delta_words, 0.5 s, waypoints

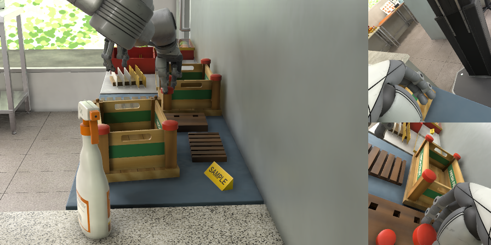R -48 391 1451, 1 100 0, 25 0 97, 30, tips 15 27 134, 27 73 135, 6 74 135, -11 45 62. L -211 344 1550, 0 100 -1, 50 0 87, 51, tips 13 -17 134, 25 -84 136, 7 -84 135, -11 -44 71. Base. Camera 1336, 0 33 94, 100 -1 0

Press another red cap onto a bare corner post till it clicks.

R left 32 up 33 near 56 cw 4 tipleft 1 close 15t504541482i496478492m500480492r499501498 L right 0 open 1t500499500i500500500m500499500r500500499 B500500500
